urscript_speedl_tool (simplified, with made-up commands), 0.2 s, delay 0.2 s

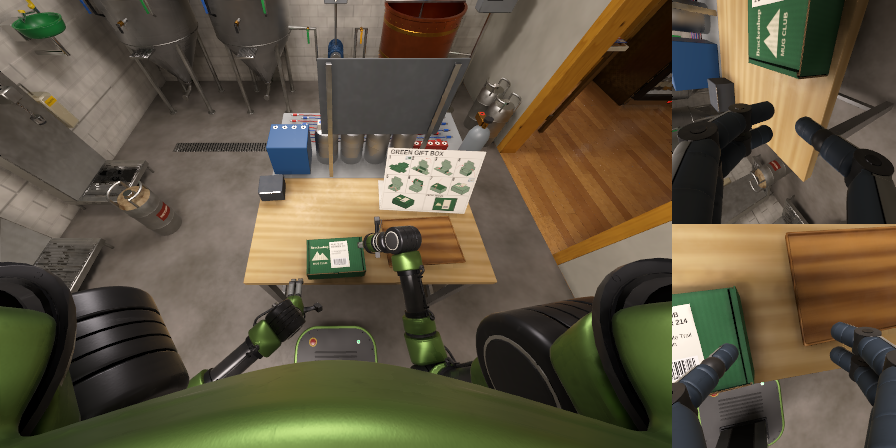R 156 755 346, 22 90 38, 97 -22 -2, 80, tips 0 -49 145, 12 48 146, -12 48 146. L -131 787 196, -5 64 77, 4 77 -64, 18, tips 0 18 145, 12 -17 147, -12 -17 147. Base. Camera 947, 0 87 50, 100 0 0

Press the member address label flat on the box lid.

right: speedl(in_tool([-0.100, -0.134, 0.060, 0.00, -0.04, 0.00]), a=5)
right: rq_move(93)
right: set_thumb([0.000, 0.000, 0.000])
right: set_index([0.000, 0.000, 0.000])
right: set_middle([0.000, 0.000, 0.000])
left: speedl(in_tool([0.000, 0.000, 0.000, 0.00, 0.00, 0.00]), a=5)
left: rq_move(218)
left: set_thumb([0.000, 0.000, 0.000])
left: set_index([0.000, 0.000, 0.000])
left: set_middle([0.000, 0.000, 0.000])
set_base([0.000, 0.000, 0.00])
